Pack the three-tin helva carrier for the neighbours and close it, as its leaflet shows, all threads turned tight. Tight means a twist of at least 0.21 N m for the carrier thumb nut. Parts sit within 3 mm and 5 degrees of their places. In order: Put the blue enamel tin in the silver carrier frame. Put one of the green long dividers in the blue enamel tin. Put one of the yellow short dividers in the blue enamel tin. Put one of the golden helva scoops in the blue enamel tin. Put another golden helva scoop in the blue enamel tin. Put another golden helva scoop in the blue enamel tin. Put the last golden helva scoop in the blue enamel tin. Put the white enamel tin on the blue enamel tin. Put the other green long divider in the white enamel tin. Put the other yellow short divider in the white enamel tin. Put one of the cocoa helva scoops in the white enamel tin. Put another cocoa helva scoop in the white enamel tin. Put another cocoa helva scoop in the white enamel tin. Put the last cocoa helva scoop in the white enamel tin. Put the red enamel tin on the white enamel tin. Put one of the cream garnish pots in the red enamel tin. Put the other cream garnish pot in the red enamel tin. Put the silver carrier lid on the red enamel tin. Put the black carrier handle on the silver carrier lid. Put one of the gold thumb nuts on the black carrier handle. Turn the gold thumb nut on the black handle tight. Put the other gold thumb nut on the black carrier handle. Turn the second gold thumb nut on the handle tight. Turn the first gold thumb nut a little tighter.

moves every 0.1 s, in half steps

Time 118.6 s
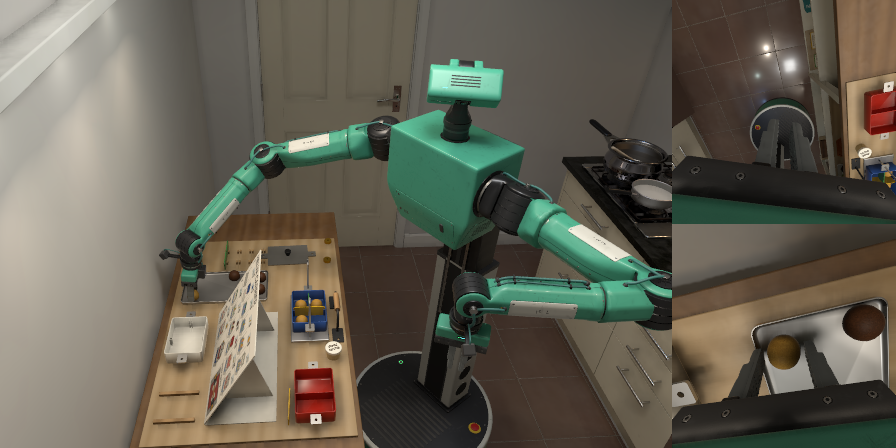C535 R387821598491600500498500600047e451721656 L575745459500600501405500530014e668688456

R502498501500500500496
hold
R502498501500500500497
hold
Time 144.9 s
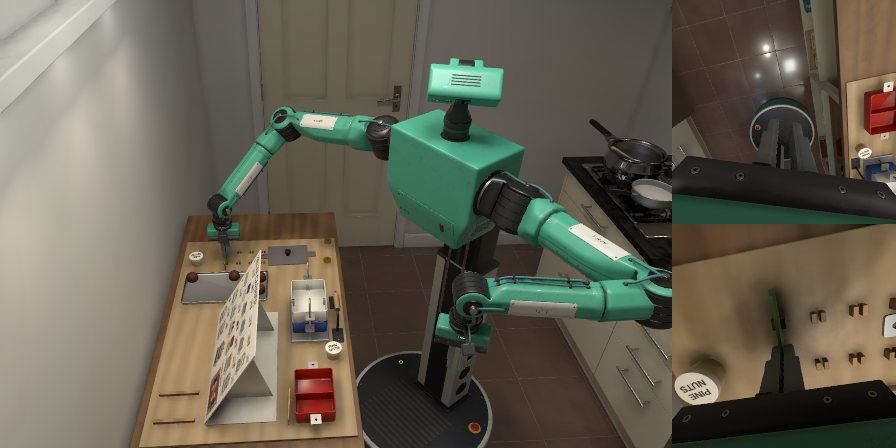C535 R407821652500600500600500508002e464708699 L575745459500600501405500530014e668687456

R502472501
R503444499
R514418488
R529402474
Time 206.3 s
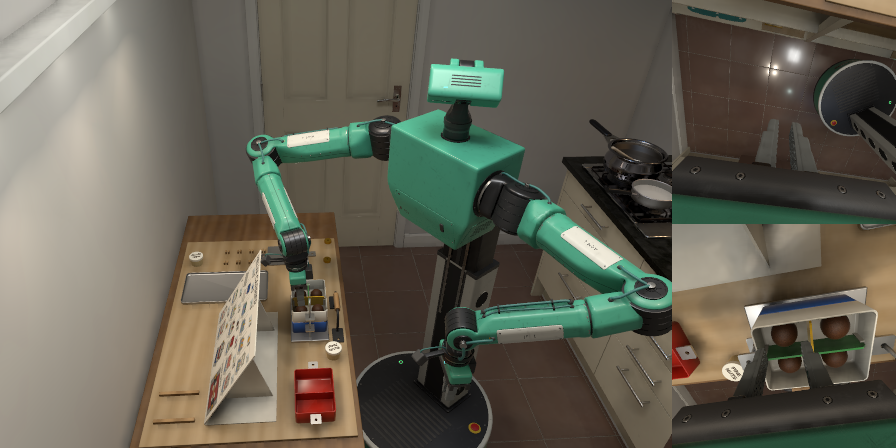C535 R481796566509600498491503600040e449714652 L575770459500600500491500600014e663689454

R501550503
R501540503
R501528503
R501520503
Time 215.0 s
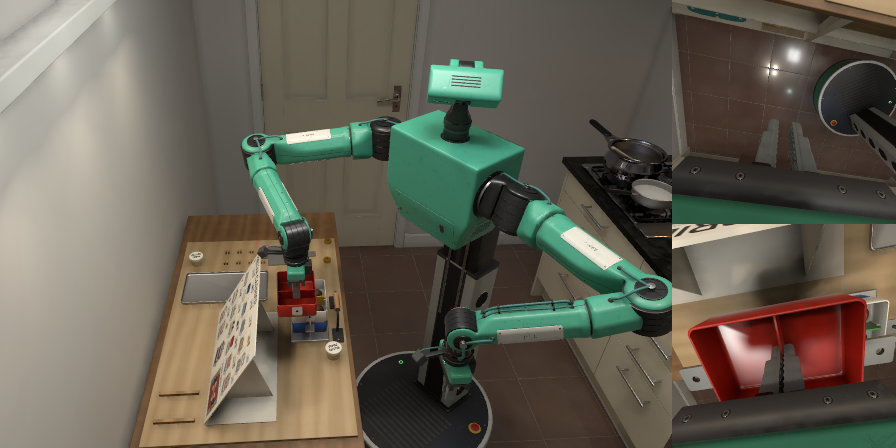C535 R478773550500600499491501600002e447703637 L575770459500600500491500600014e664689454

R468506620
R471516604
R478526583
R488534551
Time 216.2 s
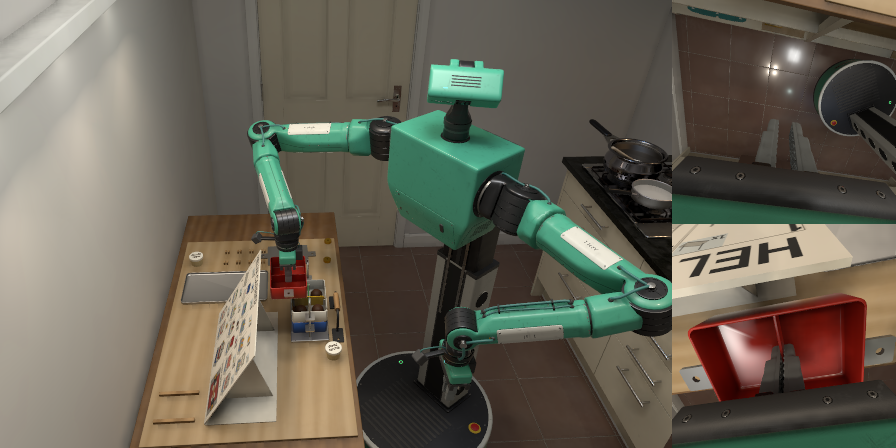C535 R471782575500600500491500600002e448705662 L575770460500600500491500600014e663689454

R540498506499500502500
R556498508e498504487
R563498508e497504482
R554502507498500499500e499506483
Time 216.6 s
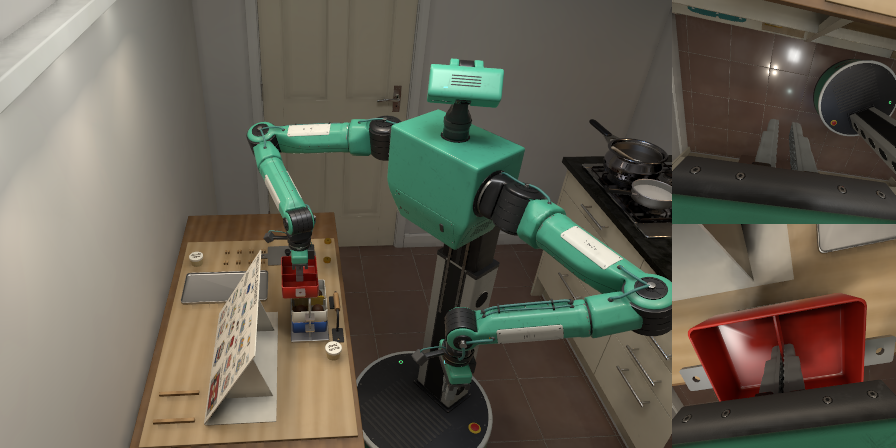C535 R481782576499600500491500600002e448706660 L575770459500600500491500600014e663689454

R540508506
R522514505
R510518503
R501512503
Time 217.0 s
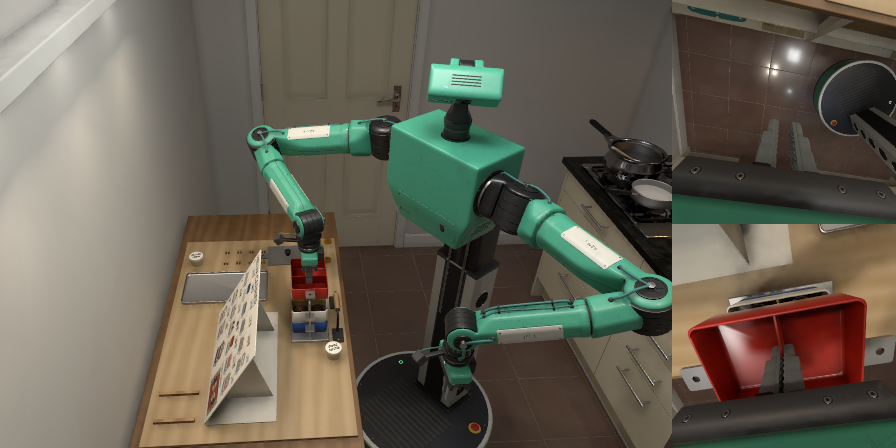C535 R487785576500600499491501600002e448708658 L575770459500600500491500600014e663689454

hold
hold
hold
R501498503499502502500
R500500500
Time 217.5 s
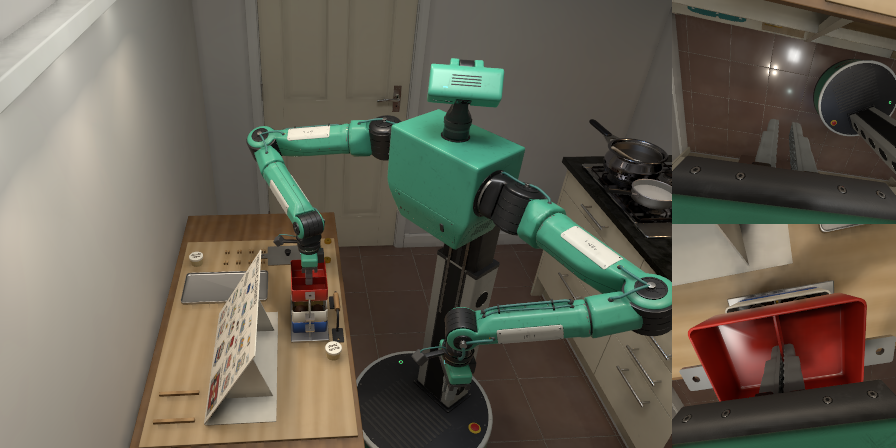C535 R487786576499600499492501600002e448709658 L575770459500600500491500600014e663689454

R502504501
R501508503
R501512503
R501512503
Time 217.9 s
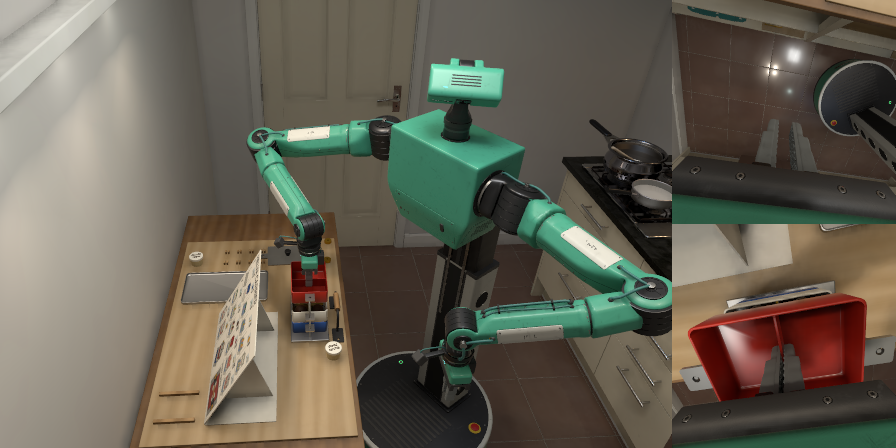C535 R487788576499600499492501600002e448710658 L575770459500600500491500600014e663689454

R501506503
hold
hold
R499510502
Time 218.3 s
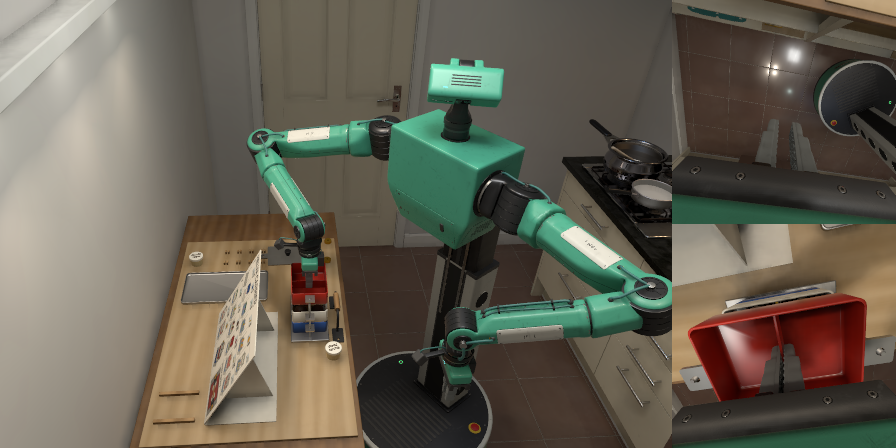C535 R487789576499600499492501600002e449710658 L575770459500600500491500600014e663689454

R499522502
R501524503
R501520503
R501514503500498500500
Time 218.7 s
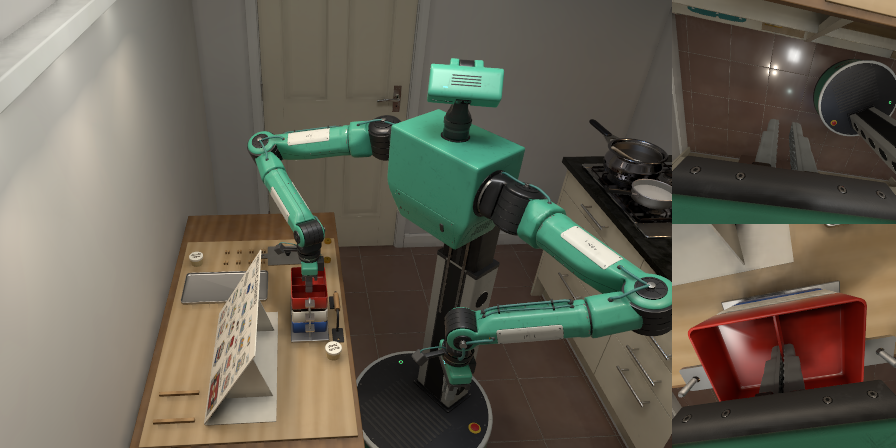C535 R487794576499600499492501600002e449713657 L575770459500600500491500600014e663689454

R501510503
R501506503
hold
hold
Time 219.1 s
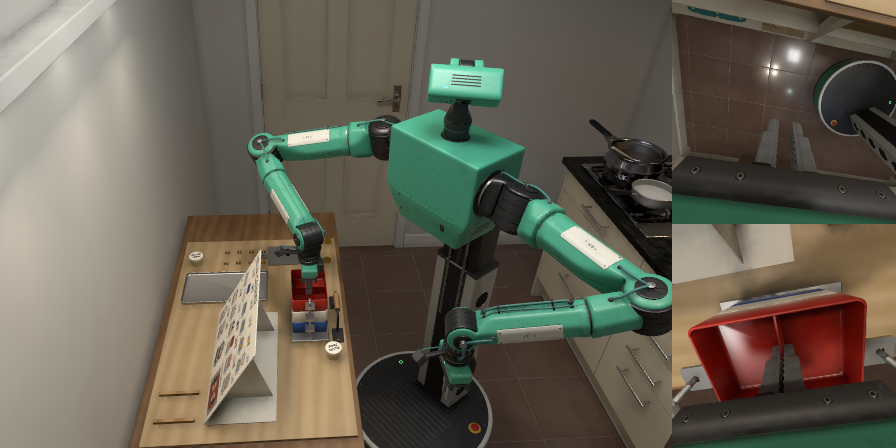C535 R487796576499600499491501600002e449714657 L575770459500600500491500600014e663689454

R501500503500500500514
hold
hold
hold
hold
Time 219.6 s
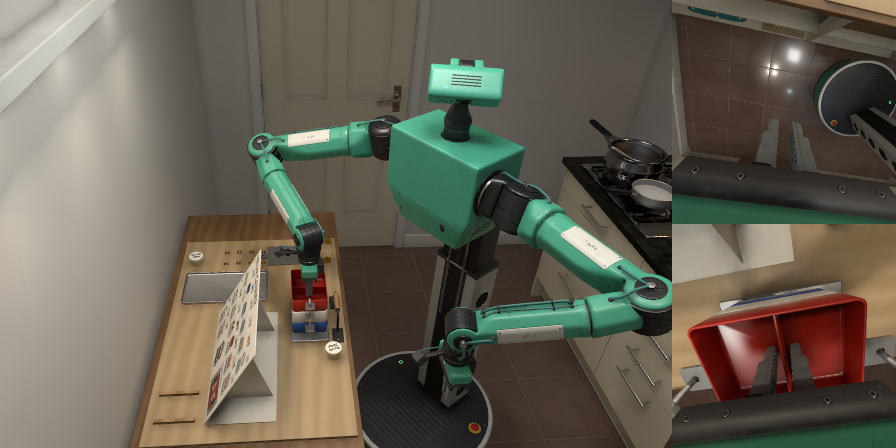C535 R487796576499600500491500600016e449714657 L575770459500600500491500600014e663689454

hold
R499474502
R502448501
R505422491
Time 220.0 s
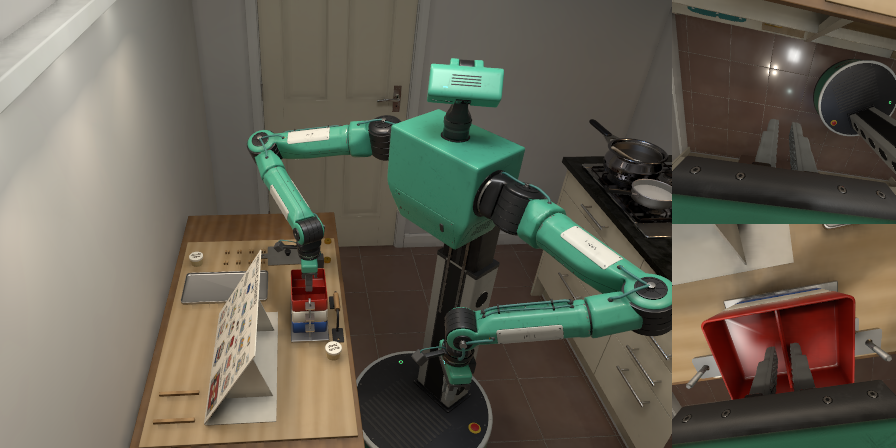C535 R487789576499600500491500600016e449711658 L575770459500600500491500600014e663689454

R514412475500498500500e488456471
R534434440500494500500
R551466405500490500500
R559500389500486500500
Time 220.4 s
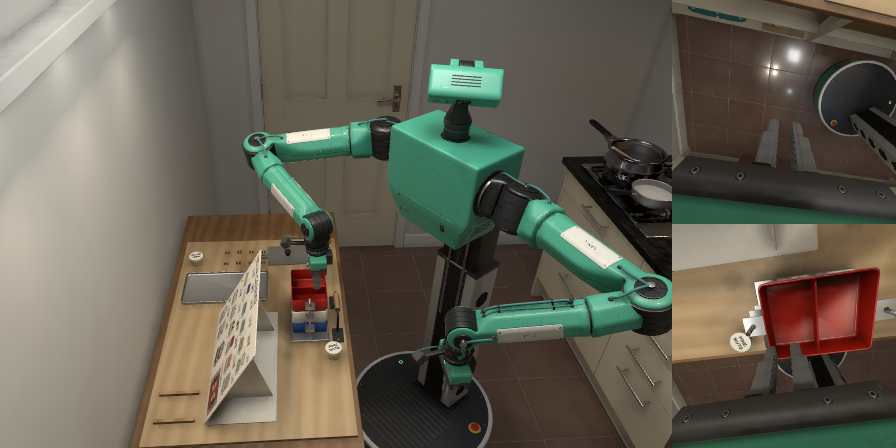C535 R495777561499600499486501599016e447706643 L575770460500600500491500600014e663689454

R558526391500484500500
R551554407500484500500
R543574426500486500500
R532584447500488500500
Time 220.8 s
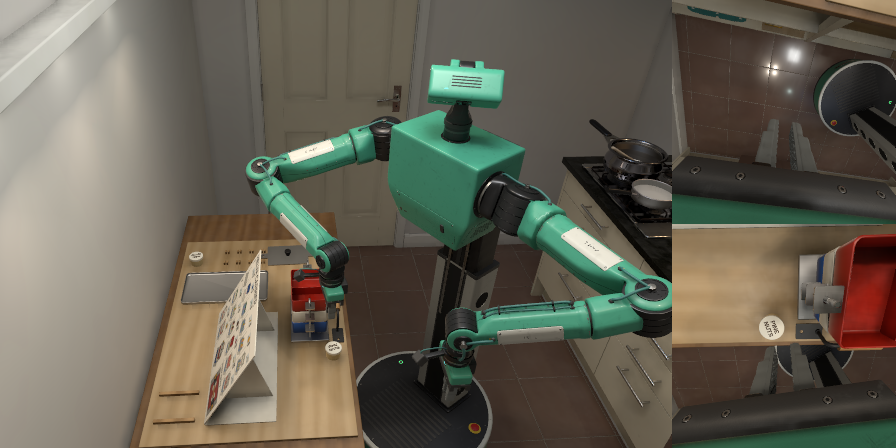C535 R505790541500600501475499597016e452714618 L575770459500600500491500600014e663689454

R520580464498492499500
R511566480498496499500
R504548493
R502526501
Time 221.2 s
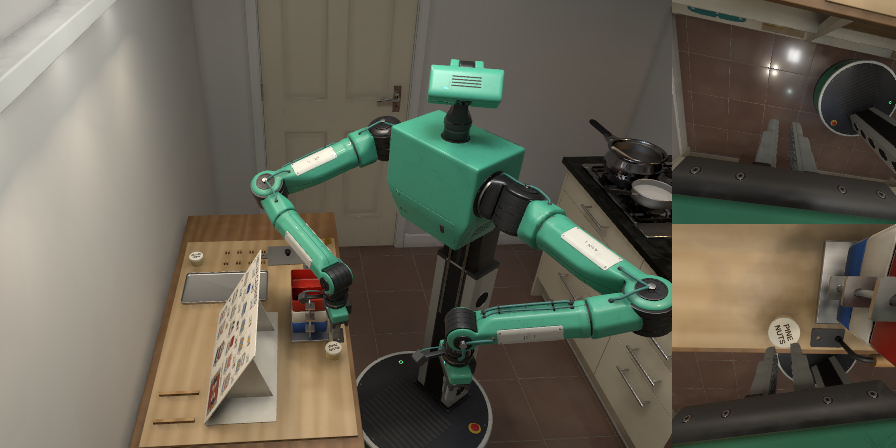C535 R507803537500600501473499596016e456723611 L575770459500600500491500600014e663689454

hold
hold
hold
R499516502500500500540
R499536502500500500540
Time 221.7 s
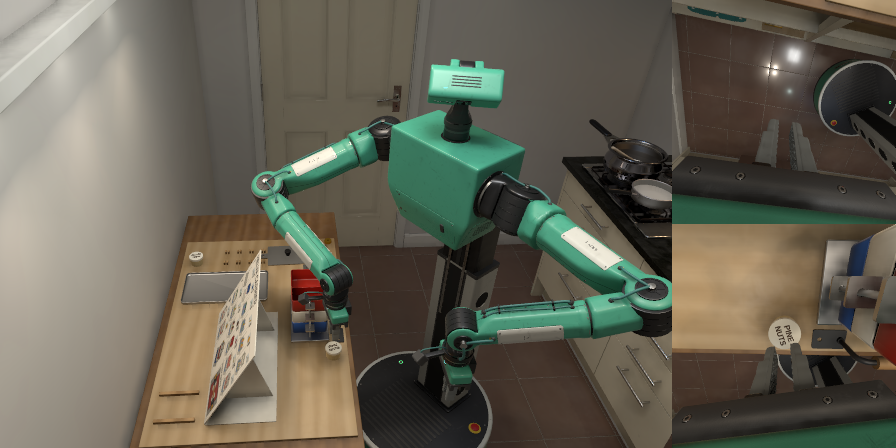C535 R507804537500600500473500596022e457724611 L575770459500600500491500600014e663689454

R499558504498498499540
R499566504498498499520
R501560504
R501544503e511518493
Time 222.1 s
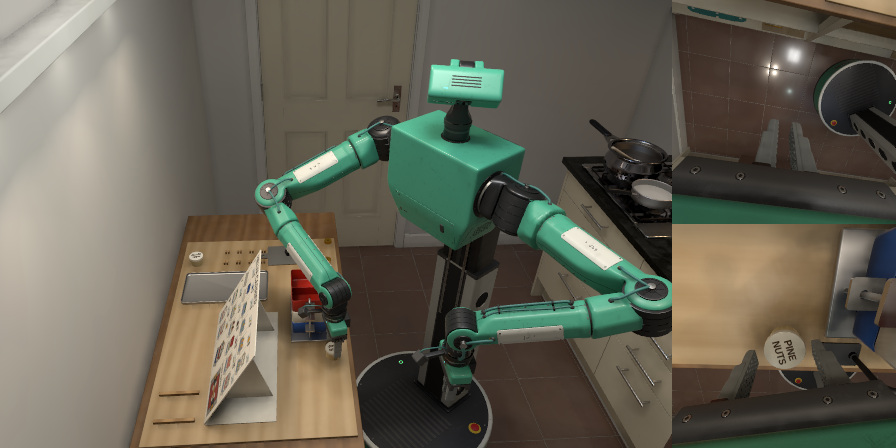C535 R507817537500600500472500596064e459731611 L575770459500600500491500600014e663689454

R499524504
hold
hold
hold
R501498503499500502497
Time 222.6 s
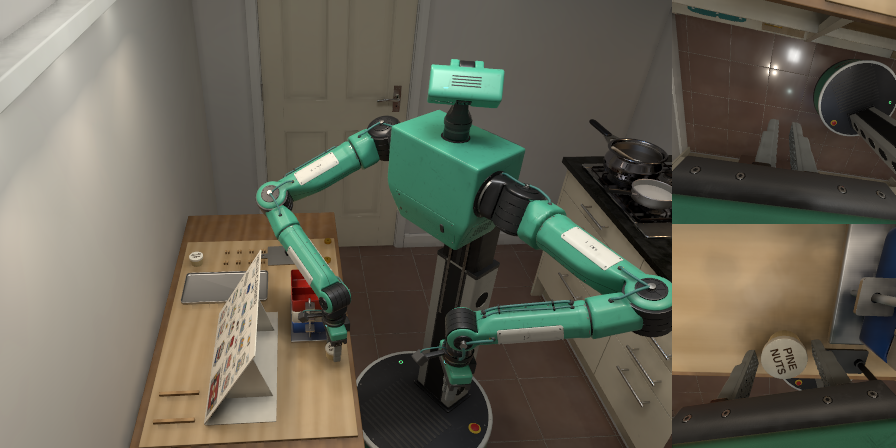C535 R507820537500600500472500596064e460731610 L575770459500600500491500600014e663689454

R501498503499500502496
hold
R499498502500502500497
hold
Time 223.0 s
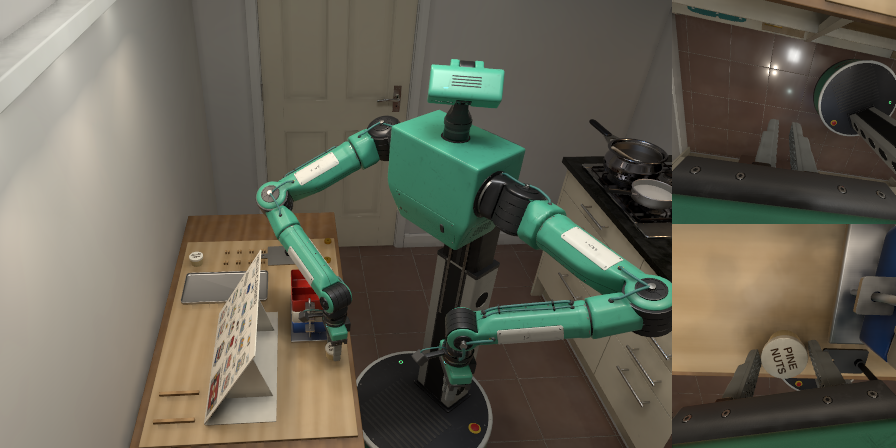C535 R507820537499600500472500596057e460731610 L575770459500600500491500600014e663689454

R501500504500500500497
hold
R501498503500500500497
hold
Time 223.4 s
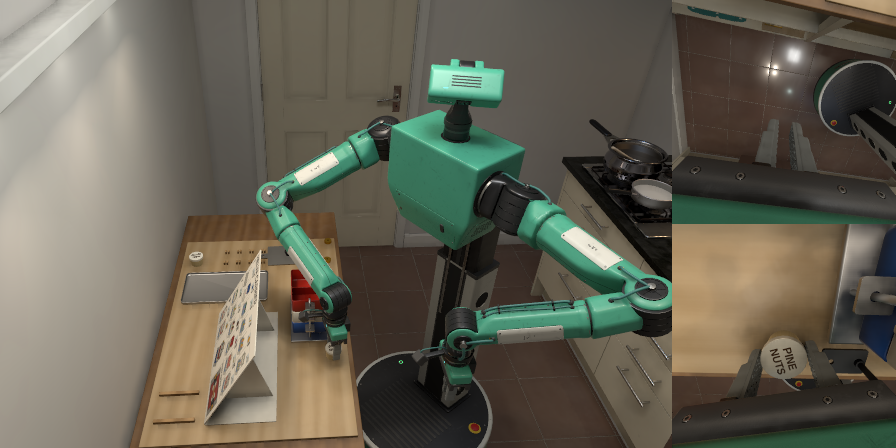C535 R507820537499600500472500596051e460732610 L575770459500600500491500600014e663689454

R499498502500500500497
hold
R501498503500500500497
hold
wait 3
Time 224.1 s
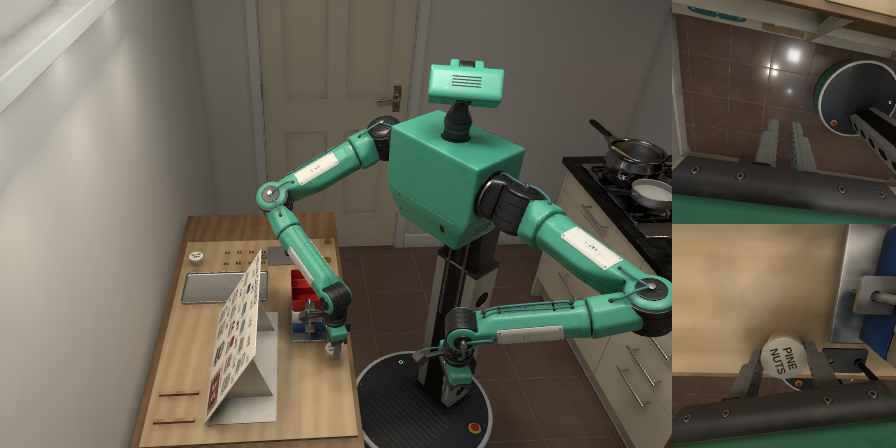C535 R507820537500600500473500596048e460732610 L575770459500600500491500600014e663689454

R499472502
R498444506498498499500
R494412513498490499500
R492392525500480500500
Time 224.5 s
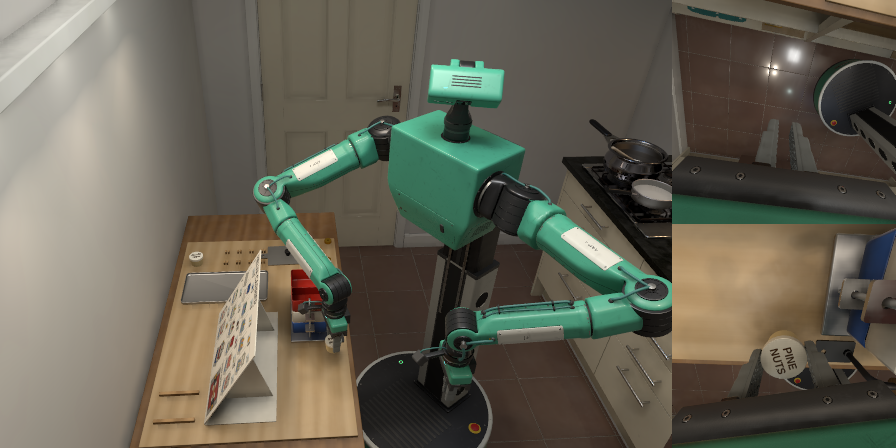C535 R506810538500600499470501595048e457726612 L575770459500600500491500600014e663689454

R487378534500464500500
R482374543502452501500
R478374554502442501500
R473380565503436499500
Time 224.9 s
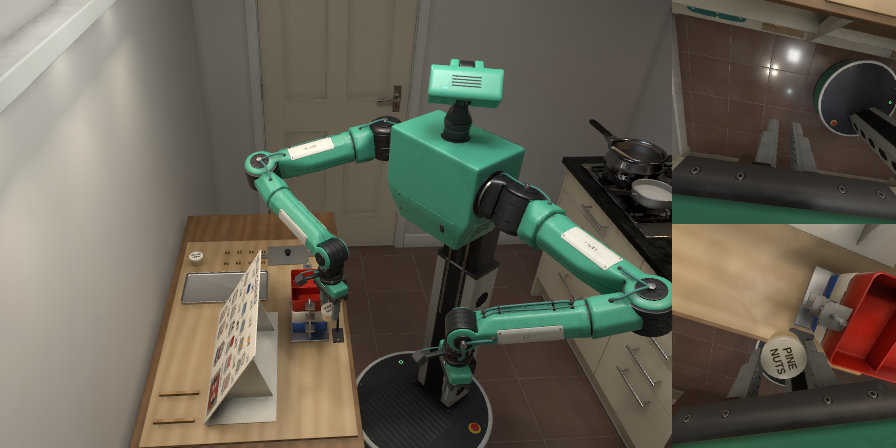C535 R503784546499600499441500581048e450708620 L575770459500600500491500600014e663689454

R464400585501434498500
R456426604500436500500
R450458616502442501500
R449484620503448499500e504476638
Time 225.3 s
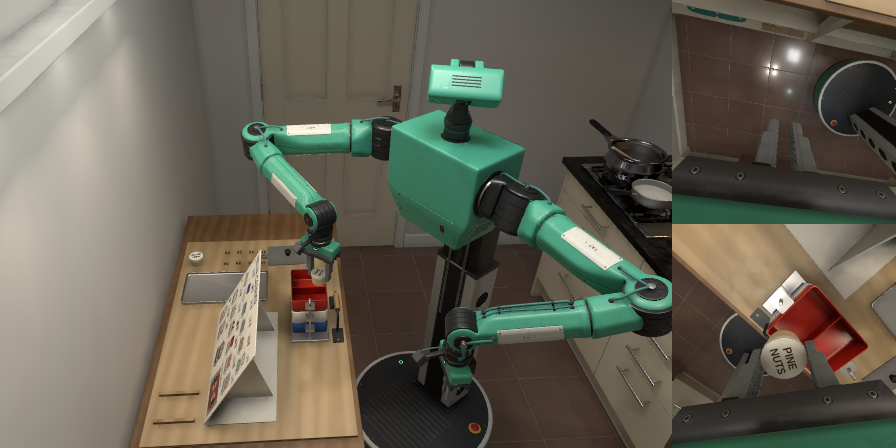C535 R494768566499600499411500546048e446696645 L575770459500600500491500600014e663689454

R454508605503462499500e510488627
R462526585500474500500
R478538554
R492536525502496501500
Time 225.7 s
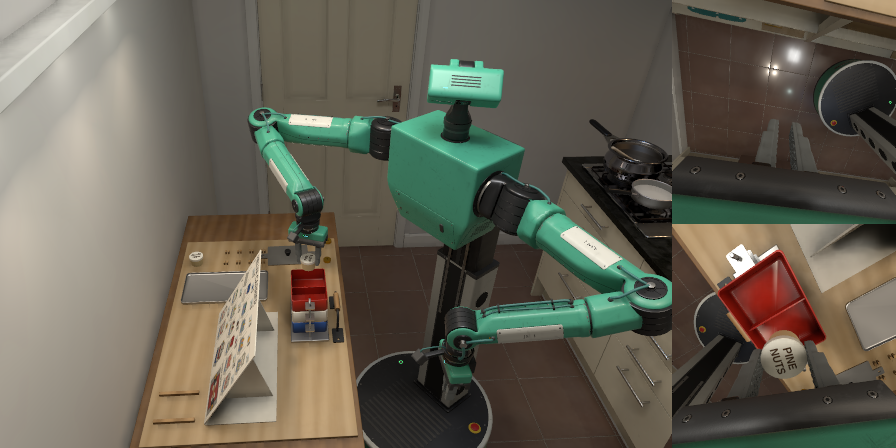C535 R486772584500600499404500527048e449696667 L575770460500600500491500600014e663689454

R498524508
R499508502
hold
hold
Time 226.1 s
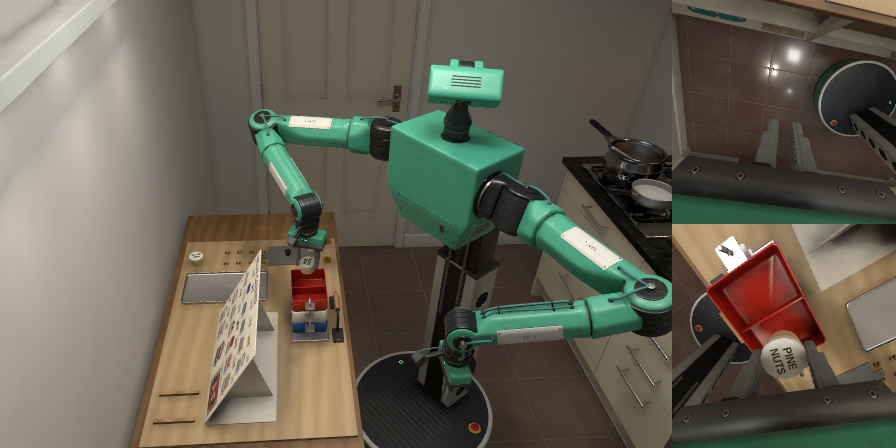C535 R485775584500600500403500526048e449697667 L575770459500600500491500600014e663689454

hold
hold
R503522503
R505544504
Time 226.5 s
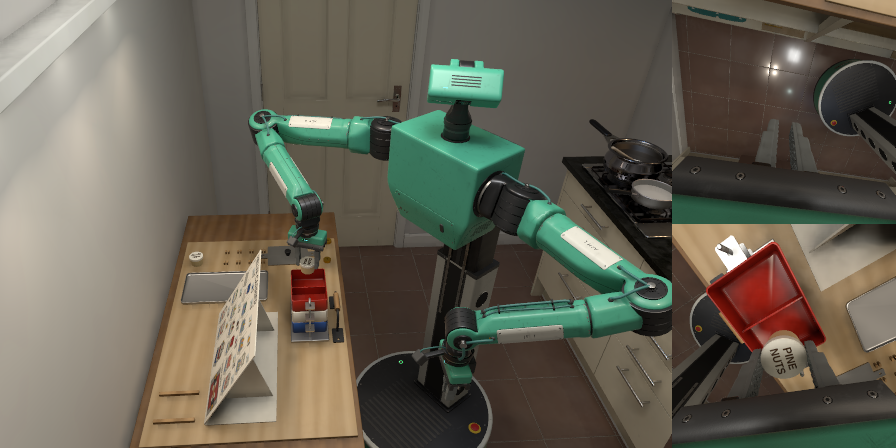C535 R486777585500600500404500526048e449698667 L575770459500600500491500600014e663689454

R503558503
R501558503
R501552503
R503542505
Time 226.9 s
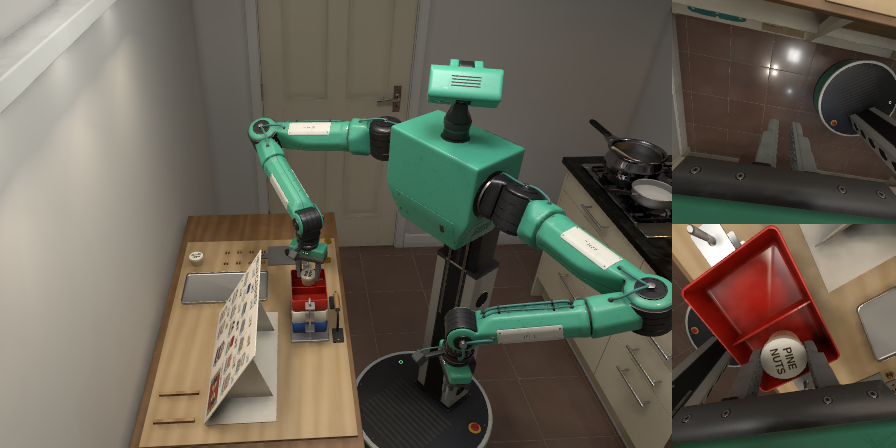C535 R486789585500600500404500526048e449705665 L575770459500600500491500600014e663689454

R501530503
R501520503e499506496
R501510503e497496495
Re499500496
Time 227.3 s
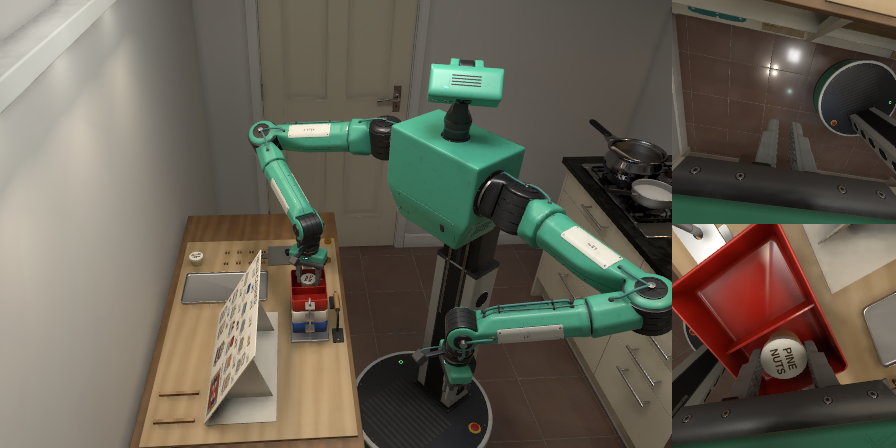C535 R486793585500600500404500526048e449706664 L575770459500600500491500600014e663689454

hold
hold
R501506503500500500508
hold
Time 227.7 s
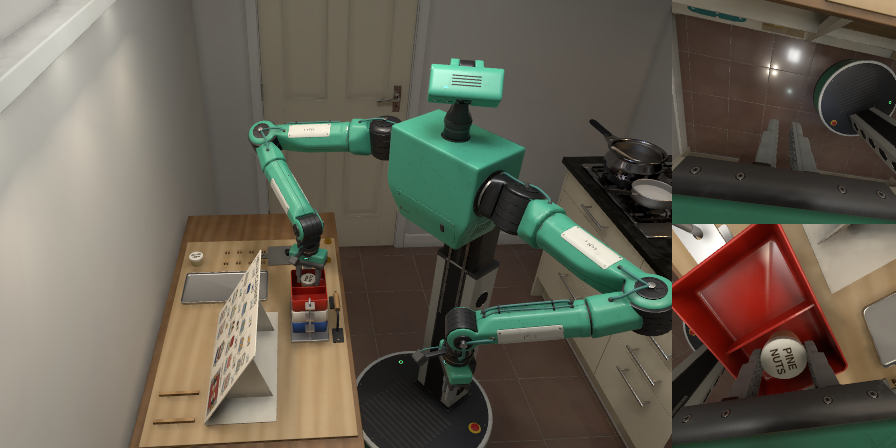C535 R486793585500600500404500526048e449706664 L575770459500600500491500600014e663689454

hold
hold
hold
hold
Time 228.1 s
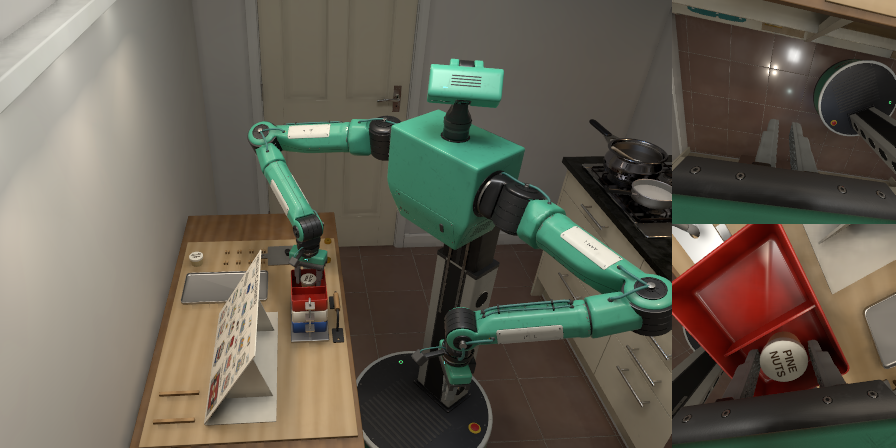C535 R486794585500600500404500526056e449707663 L575770459500600500491500600014e663689454

hold
R499472502
R496444505
R476428515498502499500
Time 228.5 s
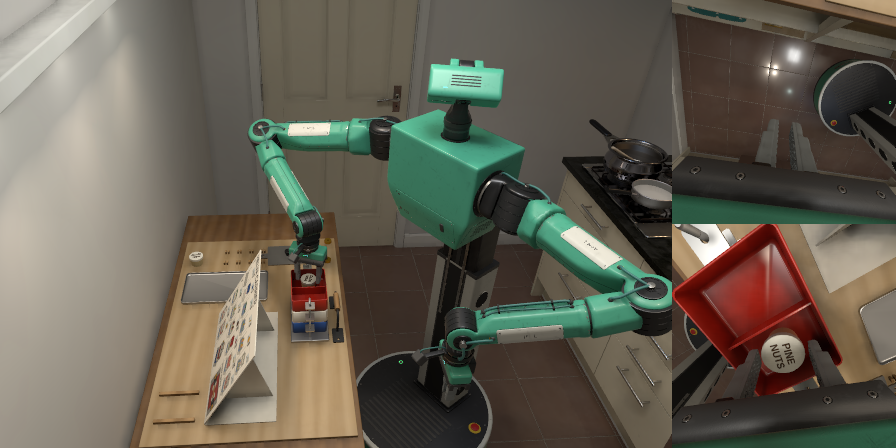C535 R486789585500600500404500526056e449704665 L575770459500600500491500600014e663689454

R452432531500506500500
R419462550500520500500
R395494565500534500500
R383514572500544500500e534492582
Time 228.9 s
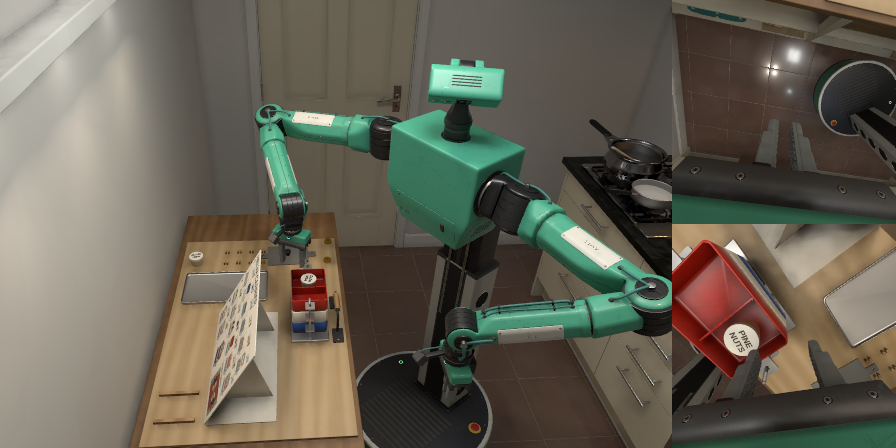C535 R470780594500600500408500539056e454698682 L575770459500600500491500600014e663689454

R381522571500550500500e531492567
R384522568500558500500e527496553
R384522568500562500500e523498541
R386522568500564500500
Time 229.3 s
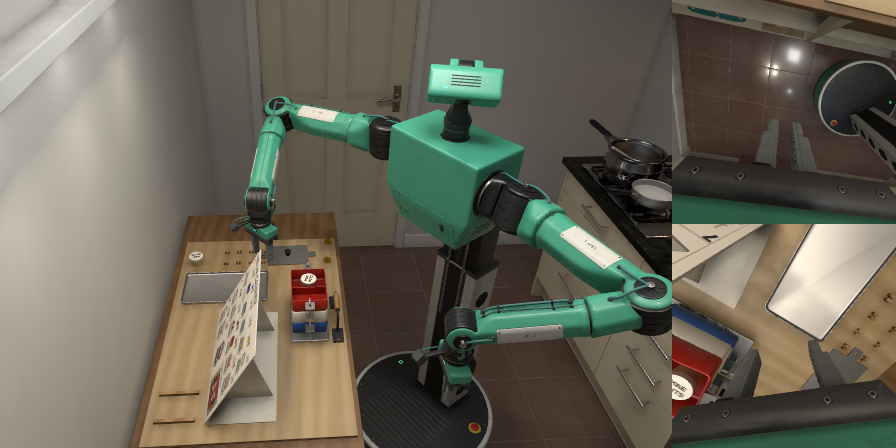C535 R444785609501600499432501573056e460697695 L575770460500600500491500600014e663689454

R383522570501566503500
R383522570501566503500
R383522570500566500500
R386522568500562500500
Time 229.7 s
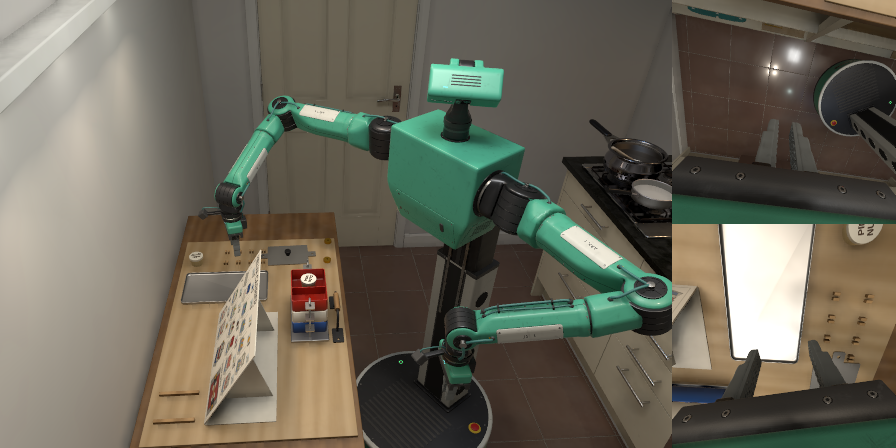C535 R419790623501600499474501597056e462698698 L575770460500600500491500600014e663689454

R384522566501558503500
R386522566501552503500e479510466
R389524563499546502500e477512459
R403526555499534502500e475516452
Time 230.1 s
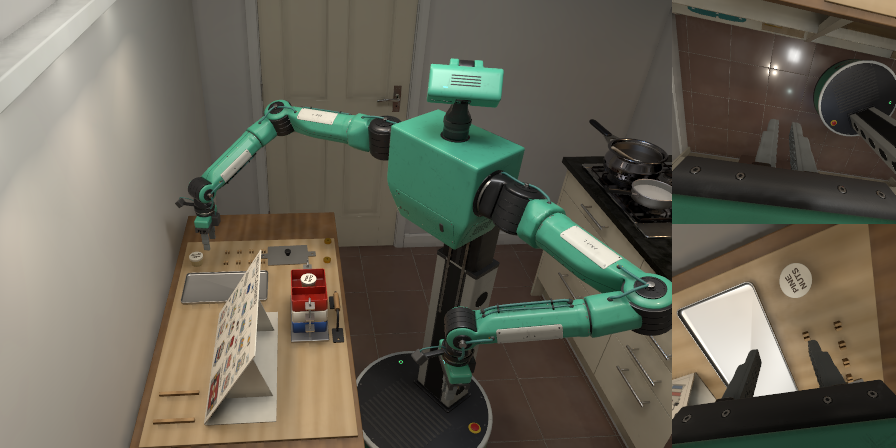C535 R394795637501600499513501599056e459701692 L575770460500600500491500600014e663689454

R422530546501524503500e479526453
R446532531501512503500e481530456
R469532519e486526464
R487518506
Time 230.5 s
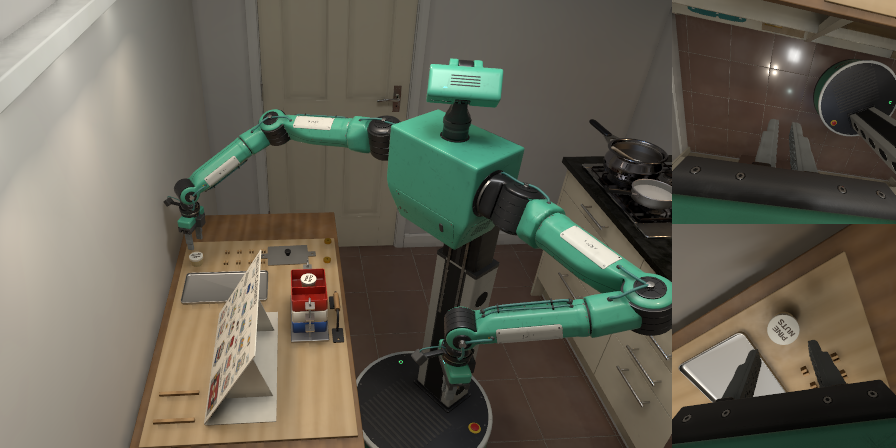C535 R381803645500600499525501597056e455706684 L575770460500600500491500600014e663689454

R497504501
hold
hold
hold
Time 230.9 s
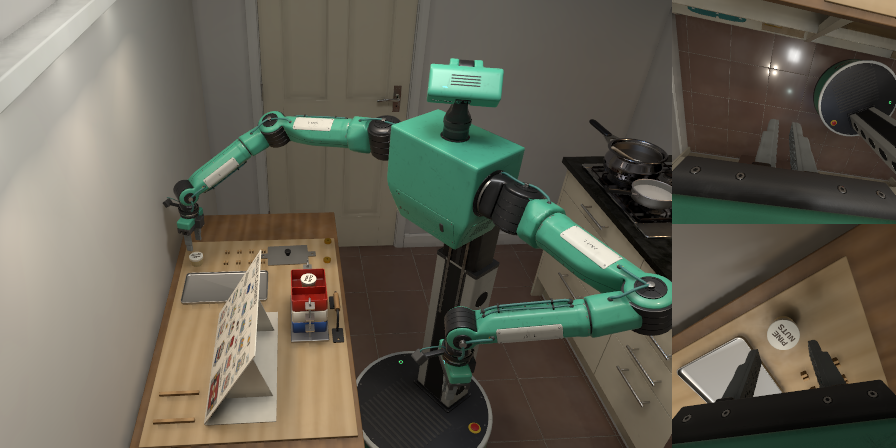C535 R381803645500600499524501597056e455706684 L575770460500600500491500600014e663689454

hold
R503498497
hold
hold
hold
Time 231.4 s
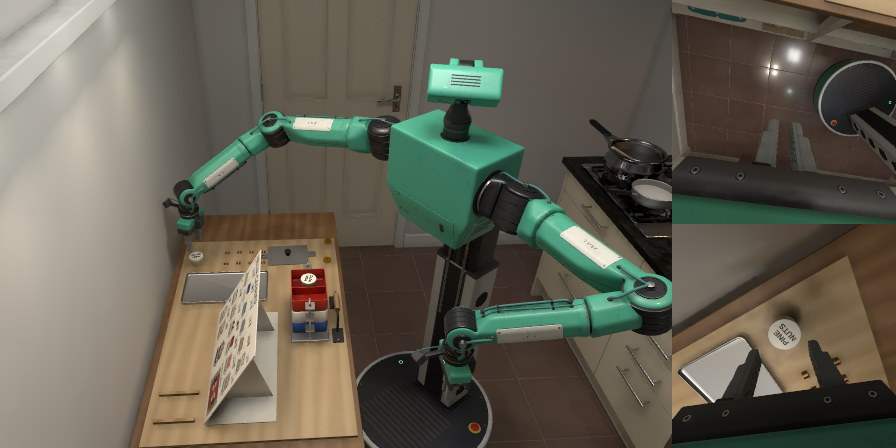C535 R381803645500600499524501597056e455706683 L575770460500600500491500600014e663689454

R504518501500500500508
R504540501
R502558501
R500562500502500501500
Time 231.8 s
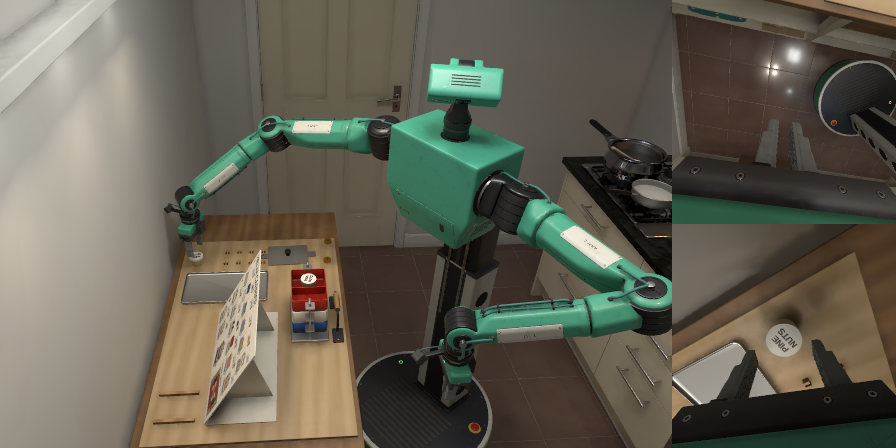C535 R381811645500600499524501597064e454710680 L575770460500600500491500600014e663689454

R502554501
R502538501
R502518501
hold
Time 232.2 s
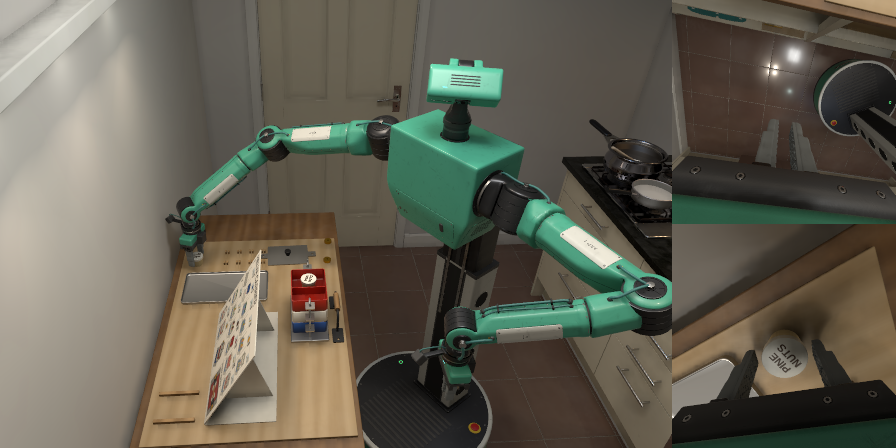C535 R381820645500600500524500597064e454716676 L575770460500600500491500600014e663689454

hold
hold
hold
R502498501500500500497
hold
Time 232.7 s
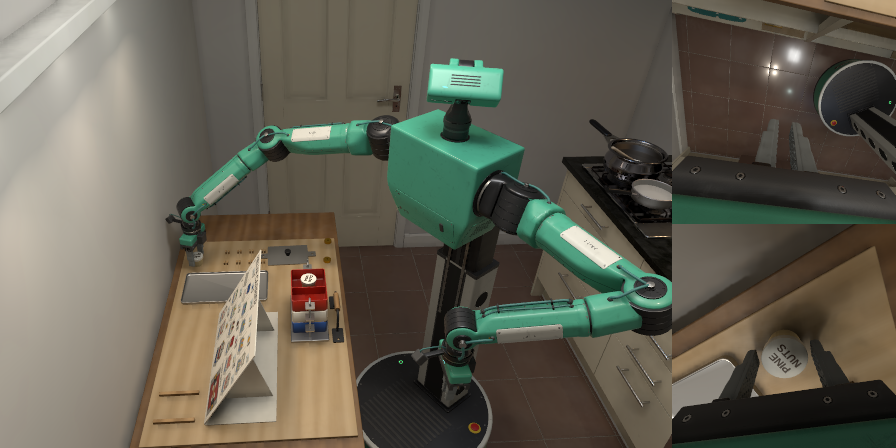C535 R381820645500600500524500597061e454716676 L575770460500600500491500600014e663689454

R504498501500500500497
hold
R502496501500500500497
hold
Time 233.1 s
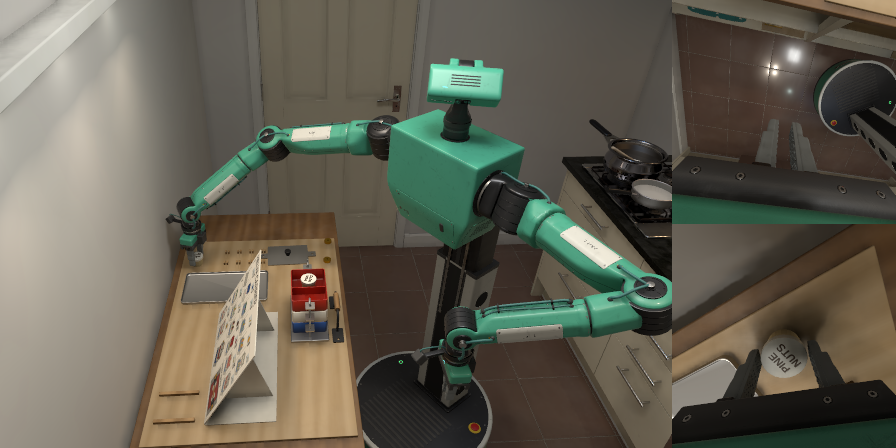C535 R381820645500600500524500597055e454716676 L575770460500600500491500600014e663689454

R502498501500500500497
hold
R502498501500500500497
hold
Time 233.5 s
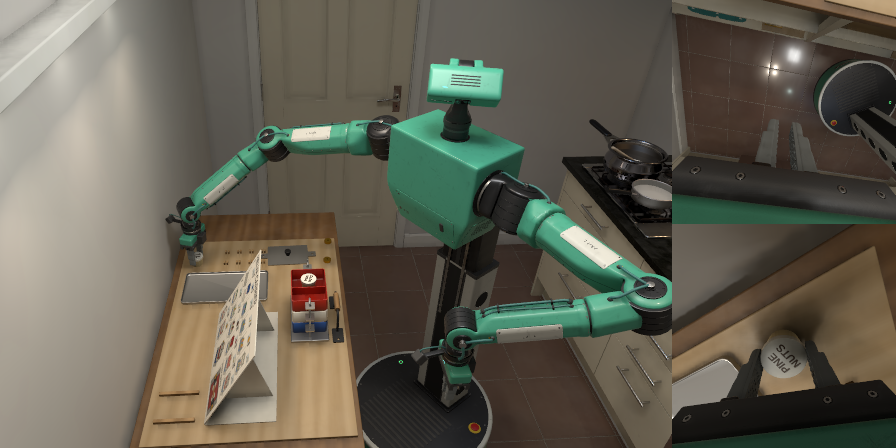C535 R381820645500600500524500597049e454716676 L575770460500600500491500600014e663689454

R502498501500500500497
hold
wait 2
R504472499
R509446497
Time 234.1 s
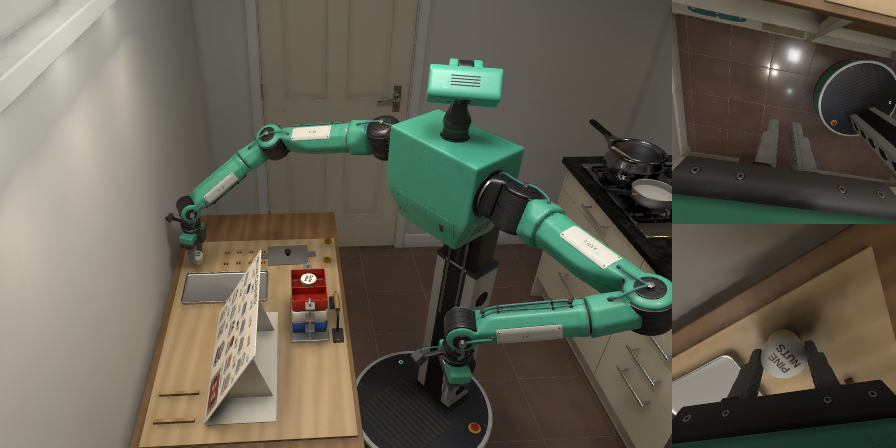C535 R381817645500600500524500597048e454715676 L574770460500600500491500600014e663689454

R530424491499502502500
R559416479500506500500
R585414471500512500500
R598418462498516499500e529450566
